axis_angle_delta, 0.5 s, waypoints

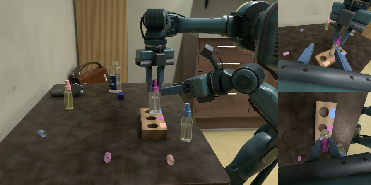R 459 -88 869, 0 0 -100, -99 -14 0, 23. L 441 24 895, 63 -72 -29, -76 -65 -3, 58. Base. Camera 693 735 1111, -21 -93 -29, -98 22 0

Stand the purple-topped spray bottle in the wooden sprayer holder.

right position: 0.6 -1.2 -1.5; rotation: -0.37 -0.93 -0.05 1.0; gripper: 1.4
base: 0.0 0.0 0.0
